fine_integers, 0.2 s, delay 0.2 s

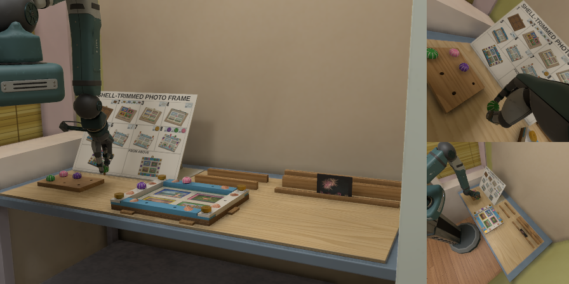R 393 294 883, 1 -2 -100, 76 65 0, 13, tips 15 27 124, 15 64 125, 6 45 63. Base. Camera -268 -1136 1259, 60 78 -19, 79 -61 -1
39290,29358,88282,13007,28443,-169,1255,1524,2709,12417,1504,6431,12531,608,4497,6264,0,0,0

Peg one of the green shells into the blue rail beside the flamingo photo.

47417,19125,89259,16917,26296,-368,0,1637,4486,11918,1760,4672,12007,595,4507,6261,2,0,0
